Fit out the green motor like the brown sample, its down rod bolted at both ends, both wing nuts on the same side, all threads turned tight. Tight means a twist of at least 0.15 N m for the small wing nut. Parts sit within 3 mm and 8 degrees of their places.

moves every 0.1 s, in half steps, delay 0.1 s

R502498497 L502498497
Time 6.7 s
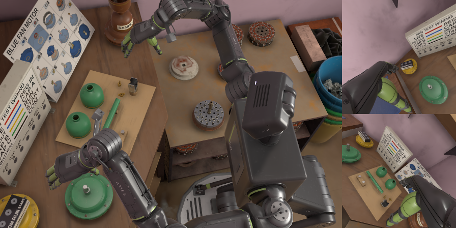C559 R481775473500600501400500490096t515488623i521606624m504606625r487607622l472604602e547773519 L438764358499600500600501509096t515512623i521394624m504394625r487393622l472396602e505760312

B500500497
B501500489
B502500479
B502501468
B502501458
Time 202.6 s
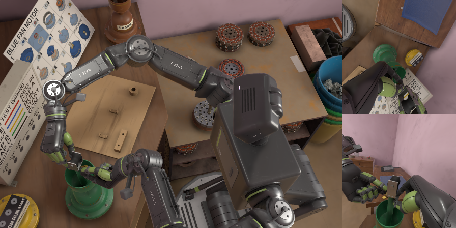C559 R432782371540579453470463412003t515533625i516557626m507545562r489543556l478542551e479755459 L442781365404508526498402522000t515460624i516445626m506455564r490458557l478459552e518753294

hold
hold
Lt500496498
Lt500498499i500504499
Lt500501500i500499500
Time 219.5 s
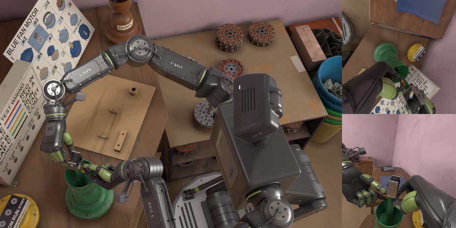C559 R432781371539579453470463412002t515534624i516558625m507545562r489543556l478542551e479755459 L443782368410508542511410541004t516467625i515439626m507457574r490459566l478460559e513769292

L500498500395514535500
L502498504393508536500
L504498505393504536500
L504500505395502538500
L504502505394500539500t498499499
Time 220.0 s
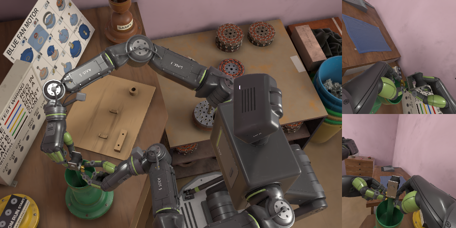C559 R432781371540579453470462412002t515534624i517558625m507545562r489543556l478542551e479755459 L442782368408517535535494594004t515467625i516440625m507457574r490459566l478460559e511753307

L504502505394500539500i500501500
L505502504416500531500
L510502500456500514500i500502500
L515502494508500496500
L516500489563500478500t498499500e508502463
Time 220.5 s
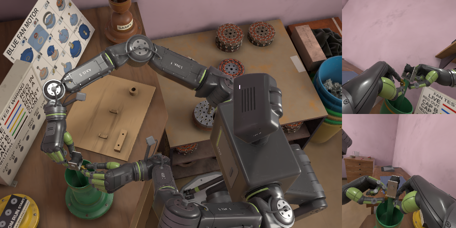C559 R432781371540579453470462412002t516534624i517558626m507545562r489543556l478542551e479755459 L444783368405515526530550581004t514467624i515439626m507457574r490459566l478460559e511746318

L511498489597500466500e512510439
L508496493605500462500t501500501i500499500
L504498495606498461500
L502498494606498461500
L501500496605496462500t501500500
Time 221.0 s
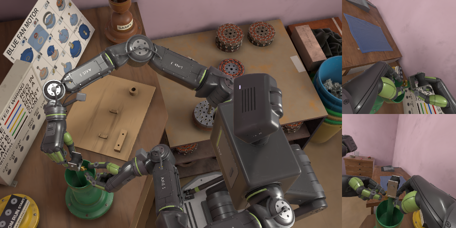C559 R432781371539579453470463412002t516534624i516558626m507545562r489543556l478542551e479755459 L445783367410515541529451582003t514467625i516440625m507457574r490459566l478460559e514755299

L504500498605488465500
L504498501607482466500
L504498501604480467500e506580459
L503500500601484464500
L504502498603488461500
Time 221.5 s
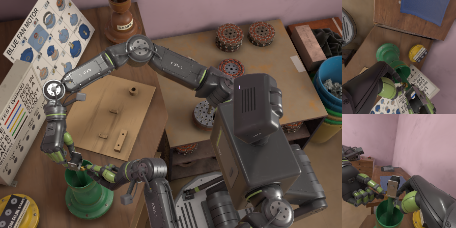C559 R432781371539579453470463412002t516534624i516558626m507545562r489543556l478542551e479755459 L445783368408506538494400501003t515466625i516440625m507457574r490459566l478460559e516774287

L504500498605494462500
L504500498607496464500
L501500498605496465500
L501502498604496467500
Rt499511497i501488496 L497504500585496472500t503499500
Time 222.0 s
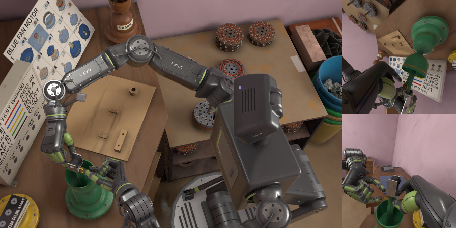C559 R432781371539579453470463412002t518535624i516559626m507545562r489543556l478542551e479755459 L446782367407502537467454418004t512467625i516440625m507457574r490459566l478460559e524801279

L492502504544498486500
L488500509491502505500t504499500
L490500510436504524500t504499499
L492498507401506532500
L496498505391506537500t503500500
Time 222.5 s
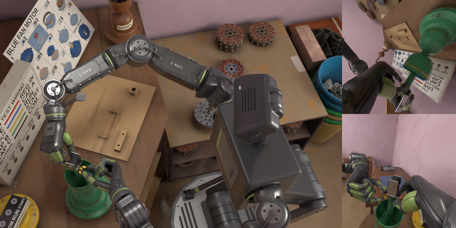C559 R432781371539579453469463412002t516535624i516559626m507545562r489543556l478542551e479755459 L443782368407502537470436430002t515466624i516440625m507457574r490459566l478460559e521795281

L499498504389504538500
L500496503391504539500
L500496500391508539500
L498496499391516539500t499502501e487404540
L498494499389520538500
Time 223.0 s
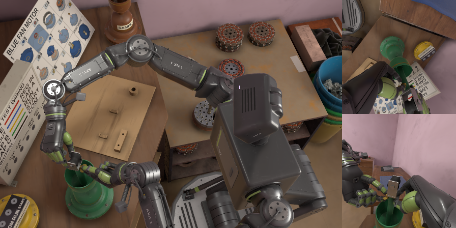C559 R432781371539579453470463412002t514535624i516558626m507545562r489543556l478542551e479755459 L443783368409506540503402521002t518465624i516440625m507457574r490459566l478460559e514770290

L500494497392520535500t498503501
L500496500390516534500
L502496501391510537500t497503501
L504498505391504539500
L504498505390502541500
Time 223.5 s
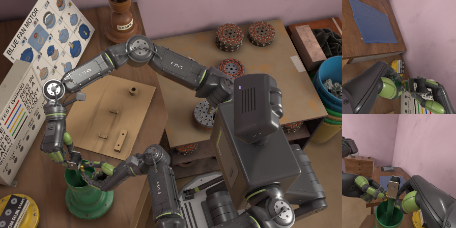C559 R432781371539579453470463412002t514534624i516558626m507545562r489543556l478542551e479755459 L442783368409516539533471590004t517468625i516440625m507457574r490459566l478460559e512752304

L504500505389500538500t497501500
Rt505511497 L502500504391500539500t496501500
L504500501411500533500e496480568
L511500499454498517500t496500499
L515500494507498498500t496500499e501498498
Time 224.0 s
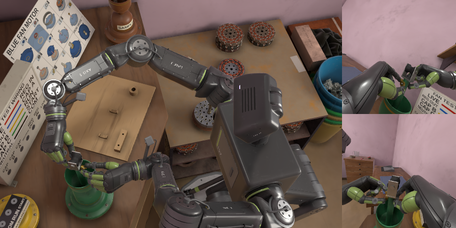C559 R432781371540579453470462412002t516534624i516558626m507545562r489543556l478542551e479755459 L443783369404515525529553580006t515468625i515438626m507457574r490459566l478460559e511744322

L516498489559500480500t497499499e506508454
L513496490591500467500i500502499
Rt501512496i502489496 L509496492603500461500t502499500i500501500
L502498494606500461500
L501498496605498462500
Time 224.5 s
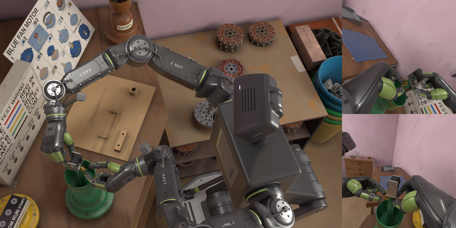C559 R432781371539579453470463412002t517534624i516558626m507545562r489543556l478542551e479755459 L445783367409517539533470590004t514467624i516440626m507457574r490459566l478460559e513752303

L502498497604494464500
L504498498605488465500
L503498500604484467500
L504500501604480467500t501500500e504582462
L504500501604482464500
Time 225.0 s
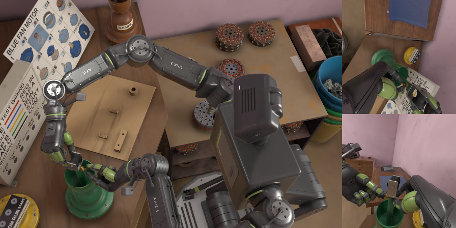C559 R432781371539579453470463412002t516534624i516558626m507545562r489543556l478542551e479755459 L445783367408506539502402520004t515467624i516440626m507457574r490459566l478460559e515770289

L503500500602488463500
Rt500511496 L502498497604494464500
L504500498607496464500
L504500498607496464500
L503502500605496465500
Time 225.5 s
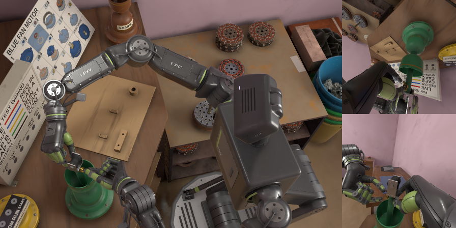C559 R432781371539579453470463412002t517535624i516559626m507545562r489543556l478542551e479755459 L446782367407503537470436429005t513468624i516440626m507457574r490459566l478460559e522795280

L501504498584496474500t503498500
L501504498543498487500
Lt501499500
hold
L505498504
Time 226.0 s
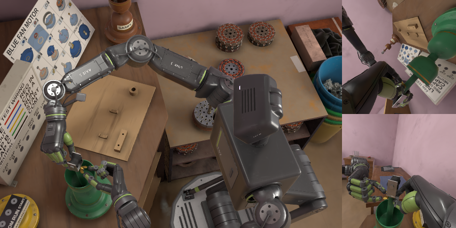C559 R432781371539579453470463412002t516535624i516558626m507545562r489543556l478542551e479755459 L445783367407501536465473410003t516466624i516440626m507457574r490459566l478460559e526807279

hold
hold
L502496501452502516500
L504494501406504531500
L504492501391504537500
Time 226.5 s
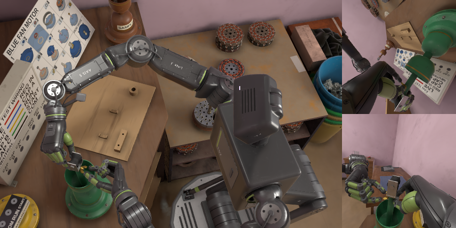C559 R432781371539579453470463412002t516535624i516558626m507545562r489543556l478542551e479755459 L446783367407502537469440426003t516466624i516440626m507457574r490459566l478460559e523797280

L503496500391504537500
Rt500510497i502488496 L501498498391504537500
L501498498391506539500e474404540
L501496498391512539500
L501496496393518536500
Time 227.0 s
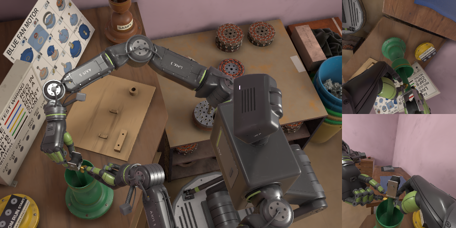C559 R432781371539579453470463412002t515534624i516558626m507545562r489543556l478542551e479755459 L445783367408506539502402520003t516466624i516440626m507457574r490459566l478460559e515770288

L502496497393520534500
L501496498400516531500
L493496502438508518500
L488498506474502508500
L488498506455500516500
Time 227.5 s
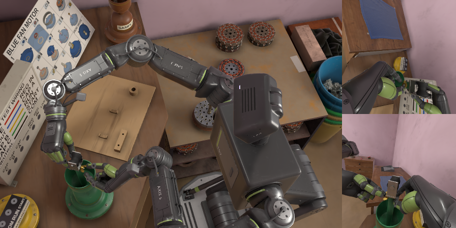C559 R432781371539579453470463412002t515534624i516558626m507545562r489543556l478542551e479755459 L444783368411514542527442577003t516466624i516440626m507457574r490459566l478460559e513758298

L494498505420502529500
L501498506403502534500
L504498505402500535500
L503500502401500537500t498500500
L503502502406500533500
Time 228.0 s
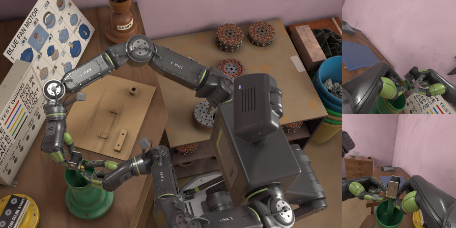C559 R432781371539579453470462412002t514534624i516558625m507545562r489543556l478542551e479755459 L443782368406516529532530590003t517467624i516440626m507457574r490459566l478460559e511746316

L508502499444498520500t497500500
L514500495489498504500
L515500491543500483500t497500500
L514498488587500469500i500501499
L510498490605500465500t501500500
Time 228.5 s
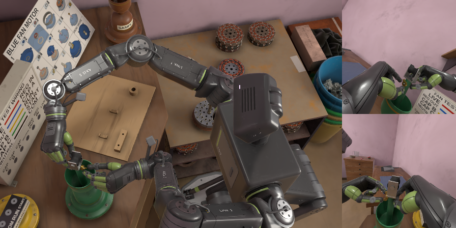C559 R432781371540579453470462412002t514534624i516558625m507545562r489543556l478542551e479755459 L445783367406517529533522592003t514467624i516440625m507457574r490459566l478460559e512747314

L505498494607500464500t501500500
R503498500t502511497 L501498496606498461500
L501498496605496462500i500499501
L502498497604492467500
L504498498606486468500
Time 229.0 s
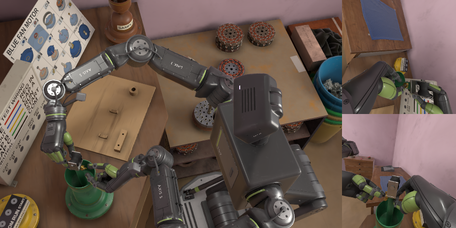C559 R432781371539579453470463412002t515534624i516558625m507545562r489543556l478542551e479755459 L445783367410512542519424562004t515467624i516439626m507457574r490459566l478460559e514762294

L504498501606480468500
L504498501604480467500
L503500500604486464500
L503500500605492462500
L503498500605496462500
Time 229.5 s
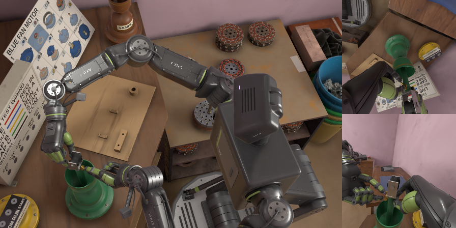C559 R432781371539579453470463412002t515534624i516558625m507545562r489543556l478542551e479755459 L446783367407505536483407468004t515467624i516439626m507457574r490459566l478460559e518782283

L503498500605498465500
L503498500606496468500
L502500501599494470500
L495500504561496484500
L489498507512500497500
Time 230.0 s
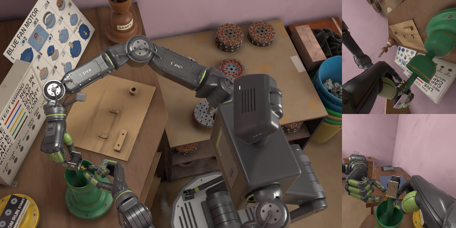C559 R432781371539579453470463412002t515534624i516558625m507545562r489543556l478542551e479755459 L445782367406501534467472410004t515467624i516439626m507457574r490459566l478460559e526806280

L490498510456504514500
Rt503511497 L492498507412506528500
L498498503395506535500
L500498500391504537500
L500498500392504538500i500501499
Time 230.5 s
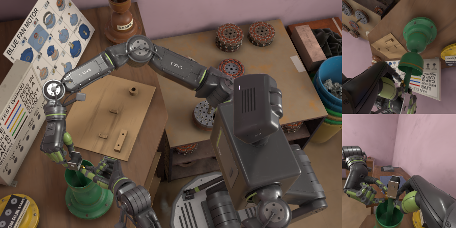C559 R432781371539579453470463412003t515534624i516558625m507545562r489543556l478542551e479755459 L443782368407504537479413456004t515467625i516439626m507457574r490459566l478460559e518786284

L501498498395506538500
L500498497396512536500
L500496497395518535500
L501496498396520533500t499499500i500501500
L500496500396518533500
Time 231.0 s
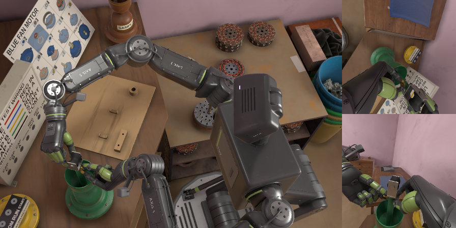C559 R432781371539579453470462412003t515534624i516558625m507545562r489543556l478542551e479755459 L442782368410510542515416552005t515468625i515439625m507457574r490459566l478460559e513765294

L502498501396510533500t499498499
L503498502395504535500
L504498505395502538500
L504500505395500538500
L505500504395500538500
